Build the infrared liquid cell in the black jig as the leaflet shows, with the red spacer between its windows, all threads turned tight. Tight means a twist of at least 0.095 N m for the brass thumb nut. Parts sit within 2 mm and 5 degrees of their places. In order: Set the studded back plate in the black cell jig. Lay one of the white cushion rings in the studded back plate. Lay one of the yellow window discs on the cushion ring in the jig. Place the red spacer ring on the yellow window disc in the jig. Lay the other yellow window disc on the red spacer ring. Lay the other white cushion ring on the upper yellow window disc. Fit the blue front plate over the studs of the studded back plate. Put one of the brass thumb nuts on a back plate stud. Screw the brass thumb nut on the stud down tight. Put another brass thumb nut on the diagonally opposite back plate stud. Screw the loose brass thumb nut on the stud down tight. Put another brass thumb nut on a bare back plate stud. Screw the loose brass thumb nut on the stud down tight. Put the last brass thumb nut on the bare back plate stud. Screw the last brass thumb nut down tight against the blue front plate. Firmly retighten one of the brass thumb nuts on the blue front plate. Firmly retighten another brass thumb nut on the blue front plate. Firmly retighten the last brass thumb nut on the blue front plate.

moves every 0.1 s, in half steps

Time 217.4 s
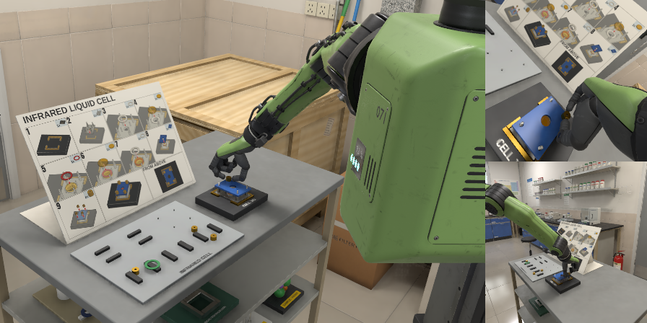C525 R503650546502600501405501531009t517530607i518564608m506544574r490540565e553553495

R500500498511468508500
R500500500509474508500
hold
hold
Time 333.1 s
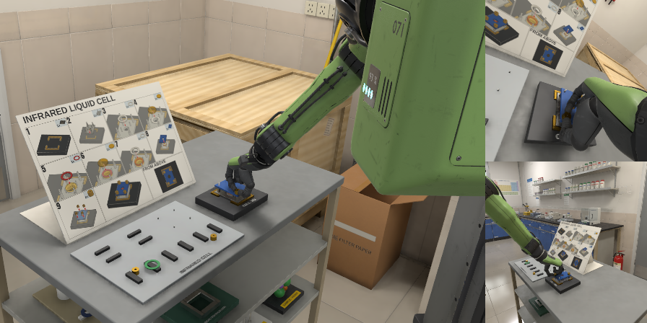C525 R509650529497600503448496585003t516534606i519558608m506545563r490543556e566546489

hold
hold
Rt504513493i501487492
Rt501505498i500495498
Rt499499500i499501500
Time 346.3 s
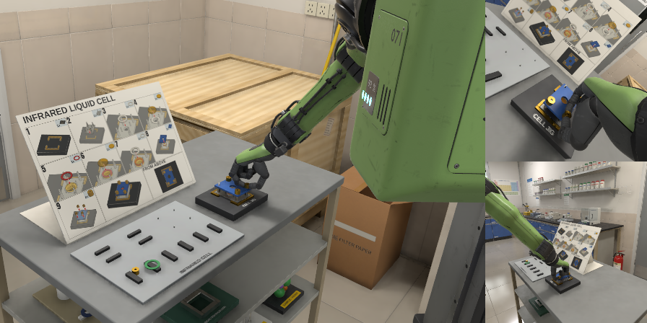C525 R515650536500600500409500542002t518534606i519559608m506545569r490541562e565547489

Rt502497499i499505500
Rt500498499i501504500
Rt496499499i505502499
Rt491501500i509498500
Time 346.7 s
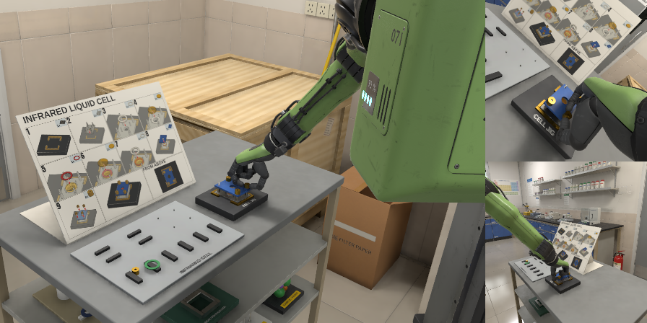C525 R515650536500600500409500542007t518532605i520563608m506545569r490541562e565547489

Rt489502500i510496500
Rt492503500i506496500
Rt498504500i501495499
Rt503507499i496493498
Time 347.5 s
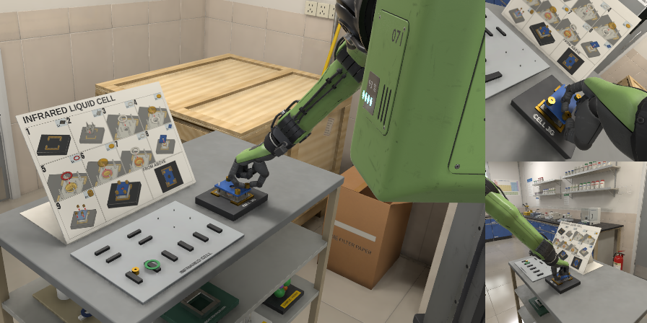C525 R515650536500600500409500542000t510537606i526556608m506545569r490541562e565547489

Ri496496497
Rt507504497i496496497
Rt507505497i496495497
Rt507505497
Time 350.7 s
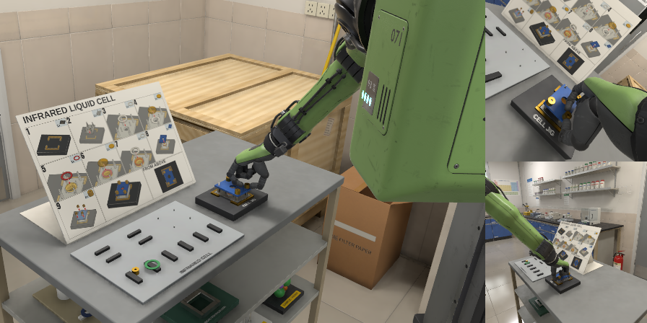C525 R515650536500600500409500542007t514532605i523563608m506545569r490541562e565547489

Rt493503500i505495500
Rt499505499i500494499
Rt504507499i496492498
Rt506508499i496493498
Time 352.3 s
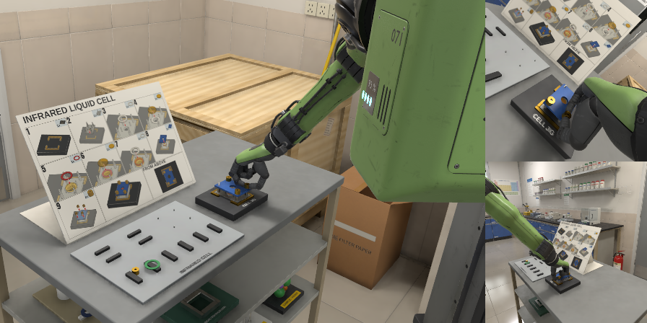C525 R515650536500600500409500542005t519533606i518561608m506545569r490541562e565547489

Rt496499500i504502500
Rt491500500i508499500
Rt489502500i510496500
Ri507496500
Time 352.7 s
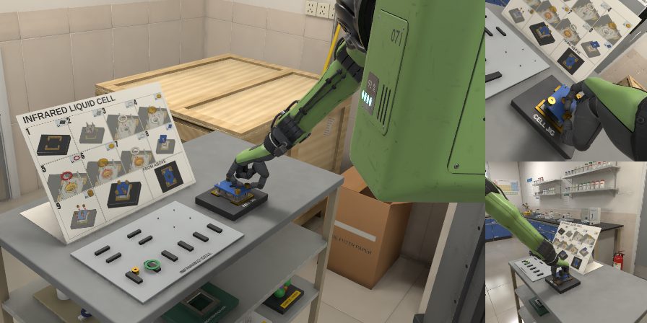C525 R515650536500600500409500542006t511532606i526562608m506545569r490541562e565547489

Rt497504500i502495500
Rt502506499i497493499
Rt505508498i495492498
Rt505505499
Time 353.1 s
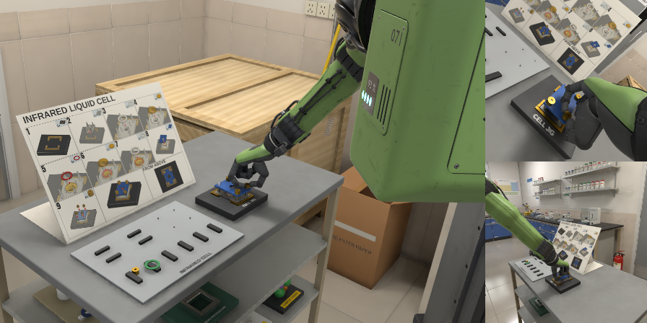C525 R515650536500600500409500542000t509537606i526556608m506545569r490541562e565547489

Rt505504499
Rt506504498i497496497
Rt506504498i496496497
Rt507504498i496496497
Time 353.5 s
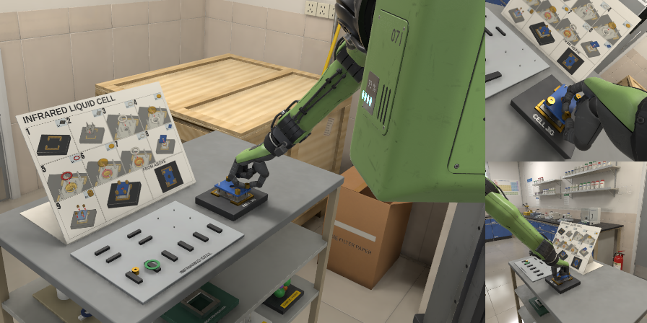C525 R515650537500600500409500542000t511536606i525556608m506545569r490541562e565547489

Rt507504497i496496497
Rt507505497i496496497
Rt506505497
Rt506506497
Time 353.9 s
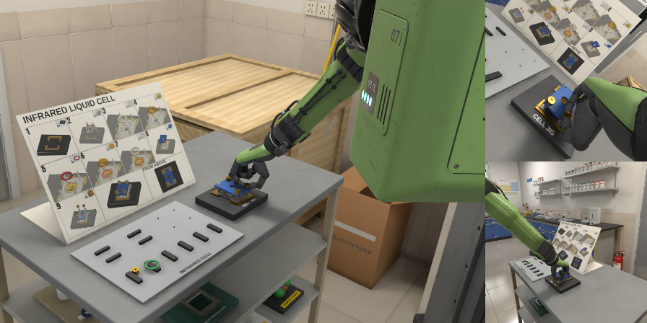C525 R515650536500600500409500542002t516535606i519558608m506545569r490541562e565547489

Rt503499499i499501499
Rt502498499i499504499
Rt501498499i499505499
Rt498498500i502503500
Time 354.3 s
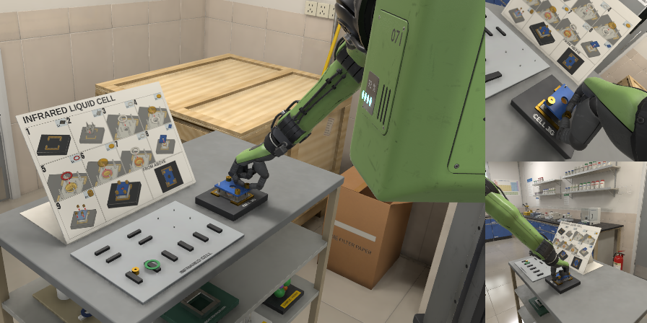C525 R515650536500600500409500542006t519532605i518562608m506545569r490541562e565547489

Rt493500500i506500500
Rt490501500i510497500
Rt490503500i509496500
Rt495503500i505495500
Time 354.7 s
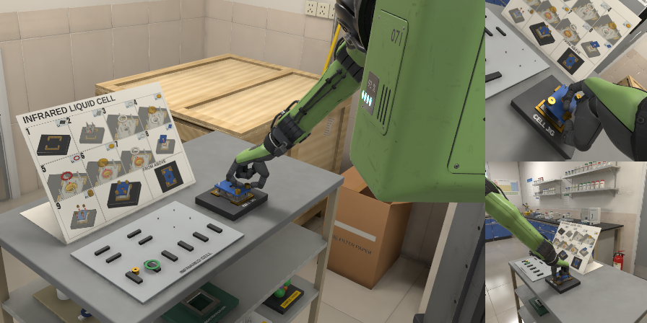C525 R515650536500600500409500542005t510533605i527561608m506545569r490541562e565547489

Rt500506499i499494499
Rt504507499i495492498
Rt506506499
hold
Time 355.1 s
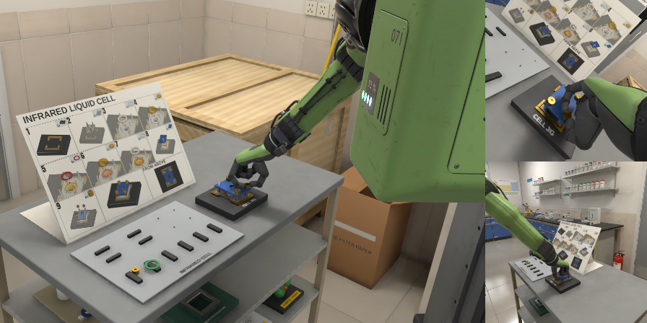C525 R515650536500600500409500542000t509537606i526556608m506545569r490541562e565547489

Rt506504498
Rt506504498i496496497
Rt507504497
Ri496496497
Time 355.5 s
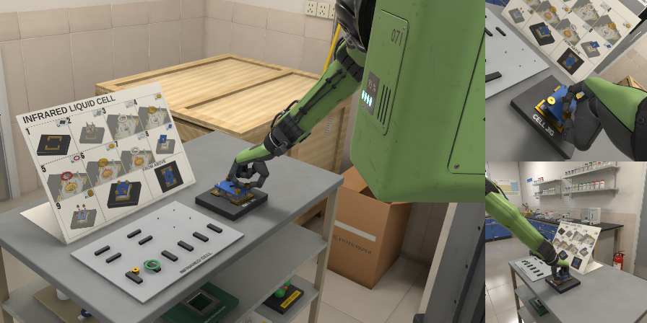C525 R515650536500600500409500542001t512535606i524557608m506545569r490541562e565547489

Rt506505497i496495497
Rt506505497i496495497
hold
Rt503500500i498500500
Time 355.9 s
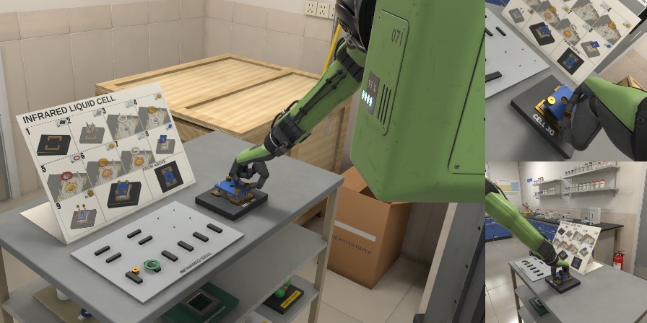C525 R515650536500600500409500542002t517534606i519559608m506545569r490541562e565547489

Rt502499499i499502499
Rt502498499i499505499
Rt500498499i501504499
Rt496499500i505502500
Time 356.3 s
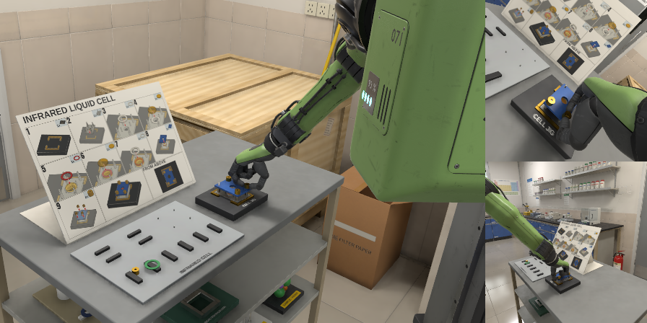C525 R515650536500600500409500542007t519532605i518563607m506545569r490541562e565547489

Rt491501500i509498500
Rt489502500i510496500
Rt492503500i506495500
Rt498504500i501495500
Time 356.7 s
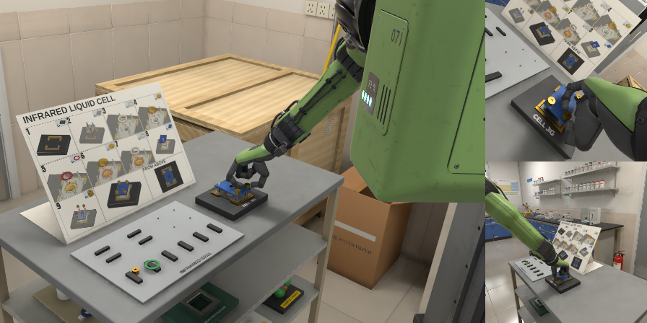C525 R515650536500600500409500542004t508533606i529560608m506545569r490541562e565547489

Rt503507499i496493499
Rt505508498i495492498
Rt505505499i496495498
hold
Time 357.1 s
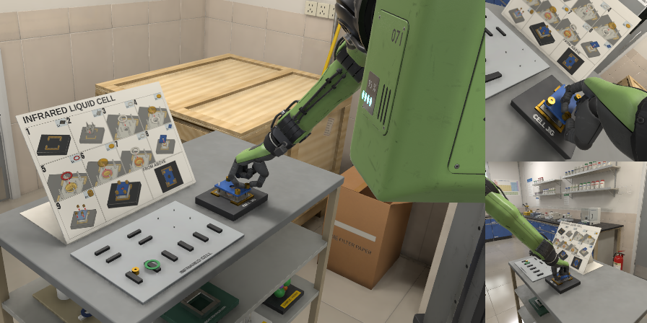C525 R515650536500600500409500542000t509537606i526556608m506545569r490541562e565547489

Rt506504498
Rt506504497i496496497
Rt507504497i496496497
Rt507505497i495496497
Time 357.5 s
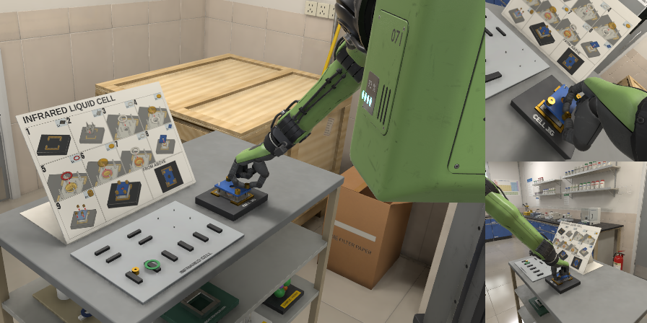C525 R515650536500600500409500542001t512535606i523557609m506545569r490541562e565547489

Rt507505497
Ri497495497
Rt505506497
Rt502499499i499501499
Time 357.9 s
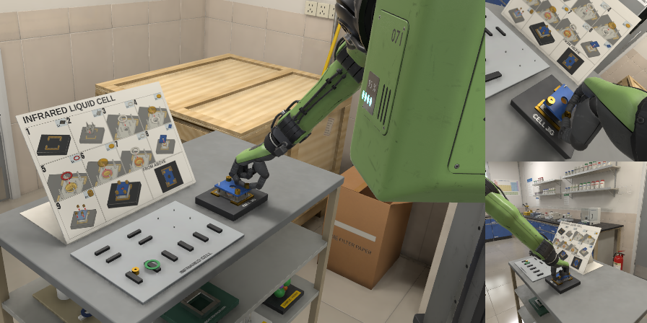C525 R515650537500600500409500542003t518534606i518559608m506545569r490541562e565547489

Rt502498499i500504499
Ri500505500
Rt497499500i503503500
Rt492500500i507500500
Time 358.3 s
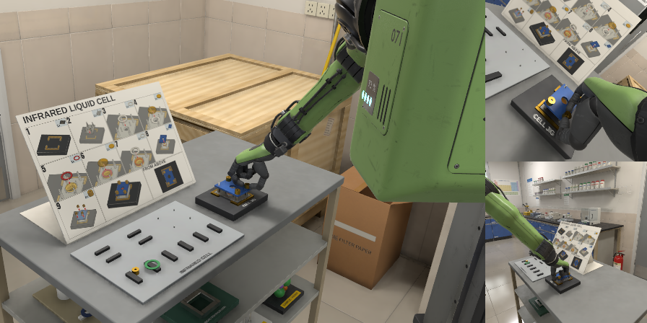C525 R515650536500600500409500542007t519532605i519563608m506545569r490541562e565547489

Rt489501500i510497500
Rt490502500i508496500
Rt496504500i503495500
Rt502506499i498493498
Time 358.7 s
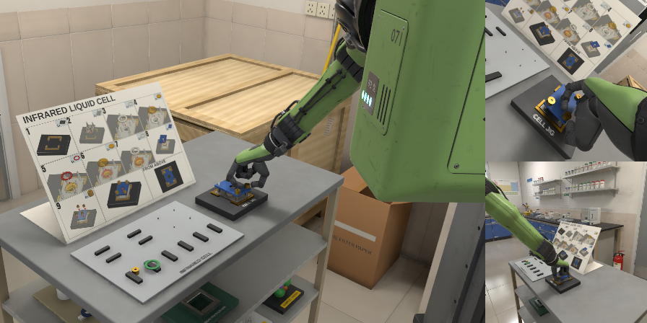C525 R515650536500600500409500542003t507534606i529559608m506545569r490541562e565547489

Rt505508499i495492498
Rt506506499
hold
Rt506504498i497496497
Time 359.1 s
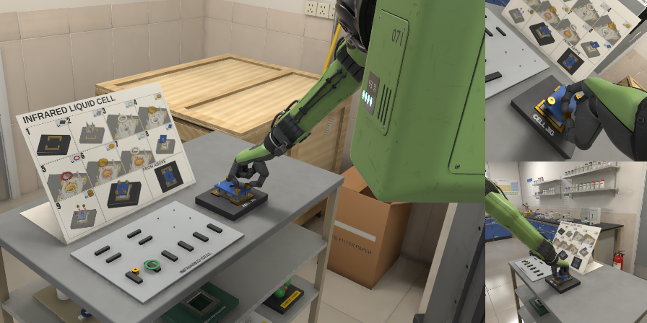C525 R515650536500600500409500542000t510537606i526556608m506545569r490541562e565547489

Rt506504497i496496497
Rt507504497i496496497
Rt507505497i496496497
Rt506505497i496495497
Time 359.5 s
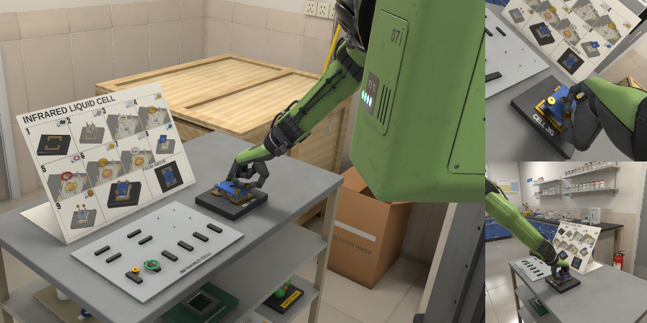C525 R515650536500600500409500542001t514535606i523558608m506545569r490541562e565547489

Rt506505497
Rt505506497
Rt503499500i499500500
Rt502499499i499503499
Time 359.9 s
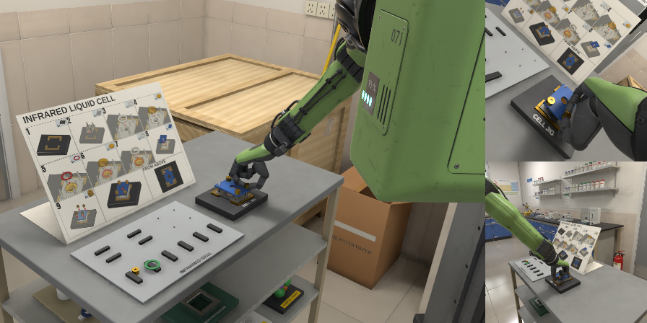C525 R515650536500600500409500542003t518534606i519559608m506545569r490541562e565547489

Rt502498499i499505500
Rt499498499i501504500
Rt494499500i505501500
Rt490501500i509498500
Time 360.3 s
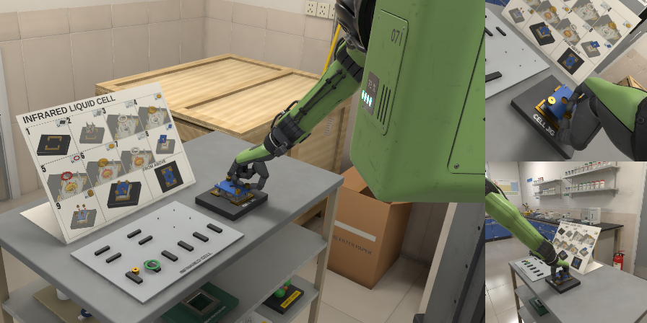C525 R515650536500600500409500542007t517531605i520563608m506545569r490541562e565547489

Rt489503500i509496500
Rt493503500i505495500
Rt499505500i500494499
Rt504507499i496493498
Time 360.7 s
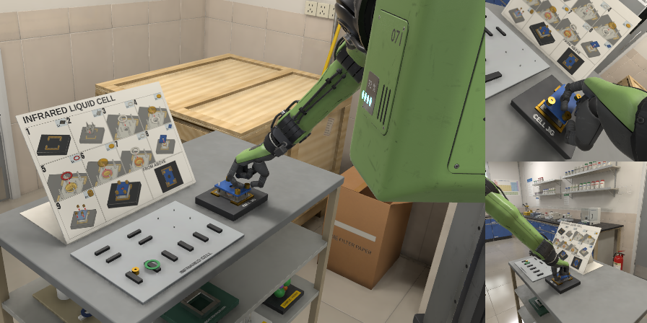C525 R515650536500600500409500542001t507535606i528558608m506545569r490541562e565547489

Rt506508498i496493497
Rt505505499
Rt506504498i497496498
Ri496496498
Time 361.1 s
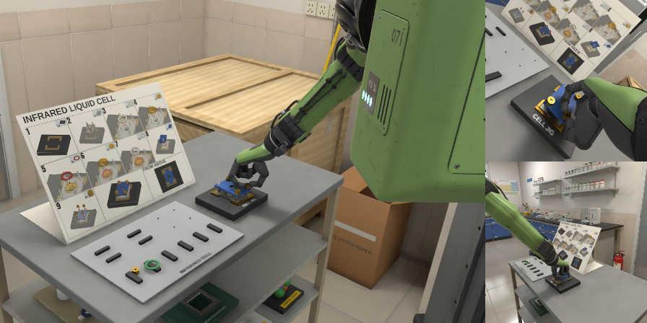C525 R515650537500600500409500542000t510537606i527556608m506545569r490541562e565547489

Rt507503497i495496497
Rt507504497i495496497
Rt507505497
Rt506505497i496495497
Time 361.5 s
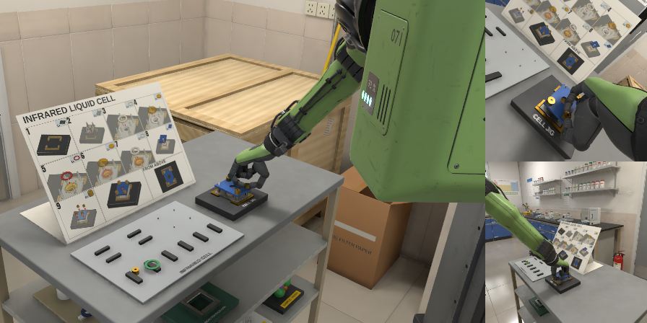C525 R515650536500600500409500542002t515535606i522558608m506545569r490541562e565547489

Rt505506497
Rt505506497
Rt502499499i499502499
Rt502498499i500505500
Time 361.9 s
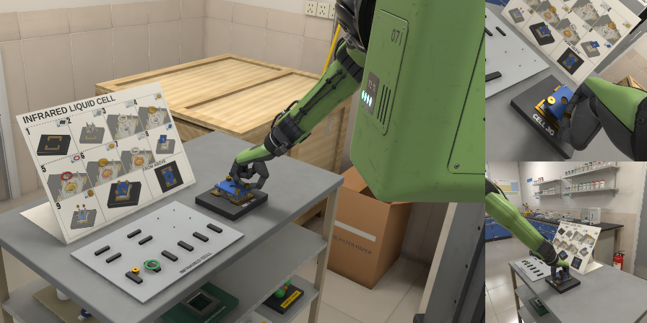C525 R515650537500600500409500542003t518534606i518559608m506545569r490541562e565547489

Rt500498499
Rt496499500i504503500
Rt492500500i508499500
R500500500t489502501i510496500
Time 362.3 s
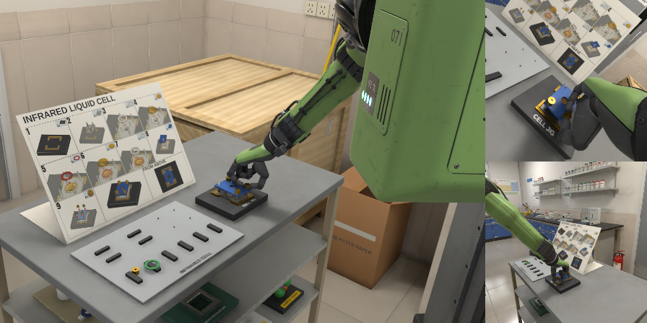C525 R515650536500600500409500542007t515532606i522563608m506545569r490541562e565547489

Rt492503500i507495500
Rt497504500i502495499
Rt502506499i497493498
Rt505508498i495492497
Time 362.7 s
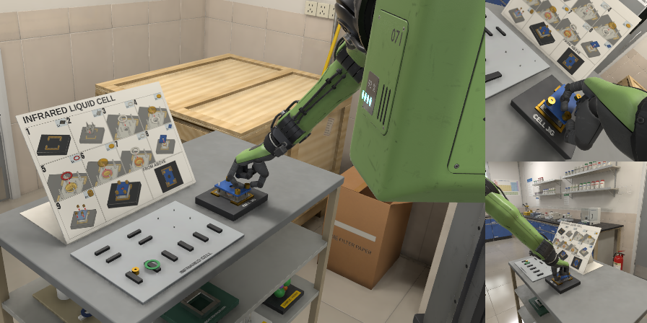C525 R515650536500600500409500542000t508536606i528557607m506545569r490541562e565547489

Rt505505498i496494498
Rt505504498
Rt506504498i496496498
Rt506504498
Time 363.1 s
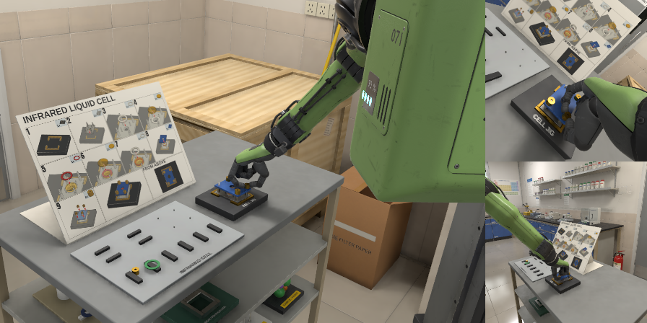C525 R515650536500600500409500542000t510536606i526556608m506545569r490541562e565547489

Rt507504497i496496497
Rt507505497i496496497
Rt507505497
Ri497495497
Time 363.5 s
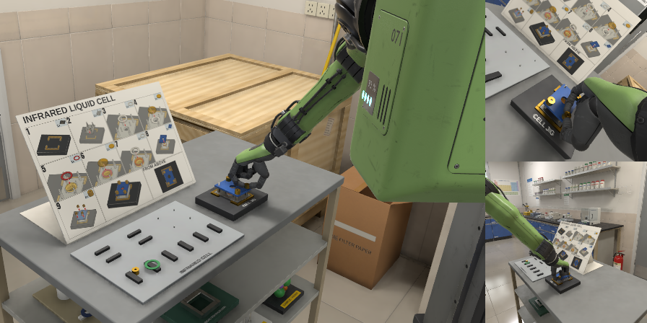C525 R515650536500600500409500542002t516534606i521558608m506545569r490541562e565547489

hold
Rt502499500i498500500
Rt502498499i499504500
Rt502498499i499505500
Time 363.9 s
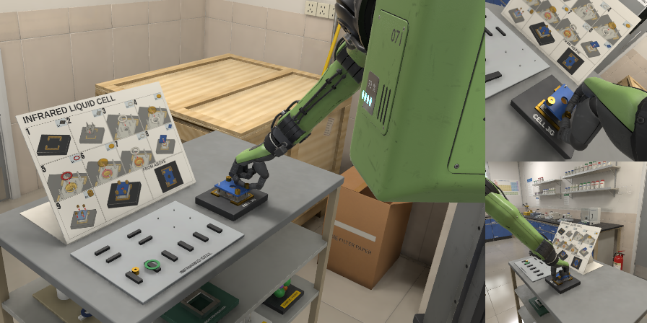C525 R515650536500600500409500542004t518533606i518560608m506545569r490541562e565547489

Rt498499499i502504499
Rt493500500i506501500
Rt490501500i510497500
Rt490502500i509496500
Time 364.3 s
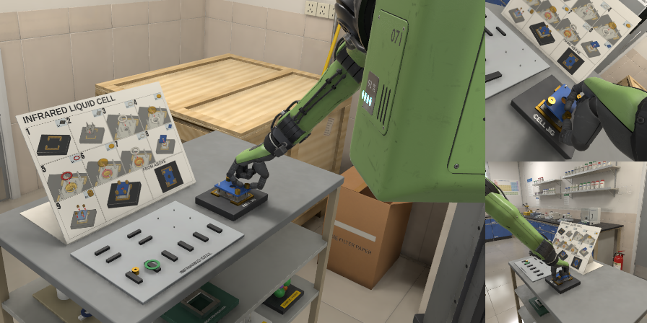C525 R515650536500600500409500542006t513532606i524563608m506545569r490541562e565547489

Rt495503500i504495500
Rt500506500i499494499
Rt505508499i496492498
Rt506506499i496493498
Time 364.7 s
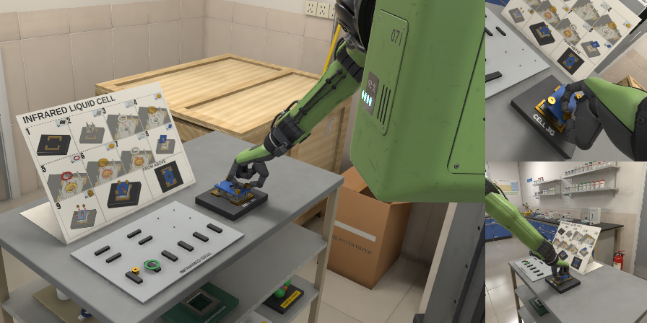C525 R515650536500600500409500542000t509537606i527556607m506545569r490541562e565547489

hold
Rt505504498i496496498
Rt506504497i496496497
Rt506504497i495496497
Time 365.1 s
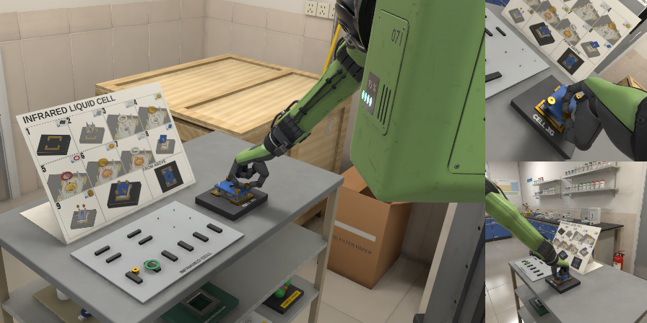C525 R515650536500600500409500542000t511536607i525556608m506545569r490541562e565547489

Rt507504497i496496497
Rt507505497i496496497
Rt507505497i497495497
hold
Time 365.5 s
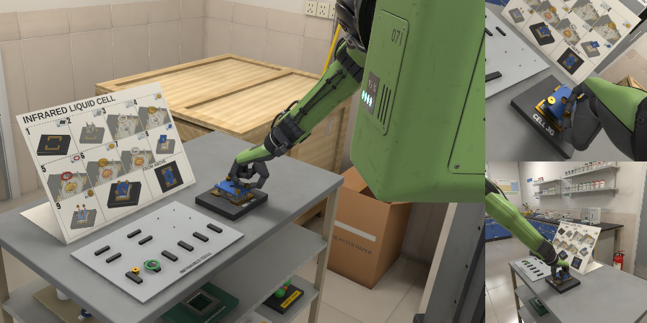C525 R515650536500600500409500542002t516534606i520559608m506545569r490541562e565547489

Rt503500499i498500499
Rt502499499i499502499
Rt502498499i499505499
Rt500498500i501504500
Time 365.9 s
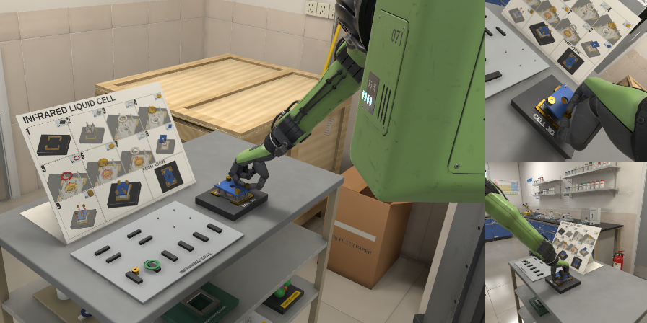C525 R515650536500600500409500542005t519533606i518561608m506545569r490541562e565547489

Rt495499500i505502500
Rt490501500i508498500
Rt489502500i510496500
Rt492503500i506495500
